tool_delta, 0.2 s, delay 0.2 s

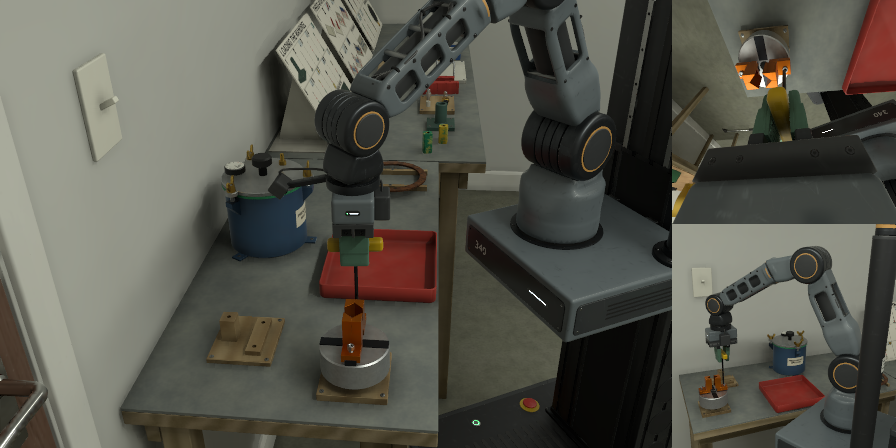R 8 484 792, 0 100 0, 4 0 100, 15. Base. Camera 679, -2 48 87, 100 4 0

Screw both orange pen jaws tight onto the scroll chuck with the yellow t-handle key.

R500501497500500500485 B500500500
